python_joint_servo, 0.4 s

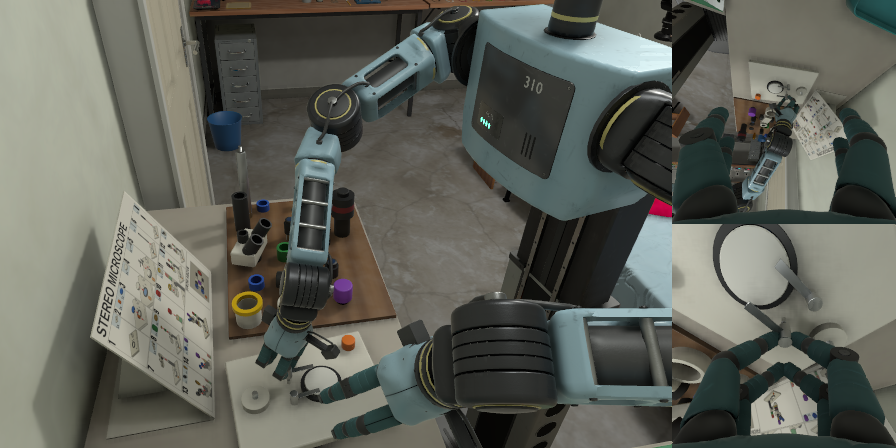R joints 70 -2 -116 58 -111 65 -149, 500 -20 69, 18 -19 -97, 74 67 1, 7, tips 19 -11 129, 19 13 131, -19 4 127, -19 -5 127. L joints 116 79 -121 107 -57 67 25, 444 275 347, 6 -54 -84, 99 12 0, 112, tips 19 66 131, 19 -66 131, -19 -66 131, -19 66 131. Torso joints 857. Base. Camera 623 567 811, -29 -75 -59, -93 36 1
right.servo_j([1.228, -0.027, -2.017, 1.010, -1.930, 1.139, -2.603])
right.gripper.move(0.007)
right.move_thumb(0.019, -0.011, 0.129)
right.move_index(0.019, 0.013, 0.131)
right.move_middle(-0.019, 0.004, 0.127)
right.move_ring(-0.019, -0.005, 0.127)
left.servo_j([2.033, 1.385, -2.116, 1.870, -0.998, 1.174, 0.440])
left.gripper.move(0.112)
left.move_thumb(0.019, 0.066, 0.131)
left.move_index(0.019, -0.066, 0.131)
left.move_middle(-0.019, -0.066, 0.131)
left.move_ring(-0.019, 0.066, 0.131)
torso.move(0.857)
base.move(0.000, 0.000, 0.000)

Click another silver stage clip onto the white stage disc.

right.servo_j([1.214, -0.010, -2.040, 1.040, -1.981, 1.083, -2.561])
right.gripper.move(0.000)
right.move_thumb(0.019, 0.016, 0.113)
right.move_index(0.018, -0.031, 0.093)
right.move_middle(-0.019, -0.028, 0.098)
right.move_ring(-0.019, 0.028, 0.099)
left.servo_j([2.033, 1.385, -2.116, 1.869, -0.998, 1.175, 0.439])
